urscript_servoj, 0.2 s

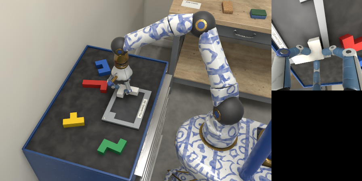R joints -130 -39 -125 98 -36 64 60, 516 -94 46, -3 -1 -100, 72 -69 -2, 33, tips 0 -26 133, 21 12 133, -21 12 133. Torso joints 575. Base. Camera 215 746 1053, 18 -63 -75, -96 -29 1
servoj([-2.2603, -0.6865, -2.1742, 1.7127, -0.6287, 1.1138, 1.0526])
rq_move(196)
set_thumb([0.000, -0.026, 0.133])
set_index([0.021, 0.012, 0.133])
set_middle([-0.021, 0.012, 0.133])
set_torso([0.575])
set_base([0.000, 0.000, 0.0000])

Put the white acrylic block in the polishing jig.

servoj([-2.2496, -0.6962, -2.1710, 1.7115, -0.6244, 1.0999, 1.0460])
rq_move(222)
set_thumb([0.000, -0.012, 0.125])
set_index([0.004, 0.001, 0.121])
set_middle([-0.004, 0.001, 0.121])
set_base([0.000, 0.000, -0.0001])
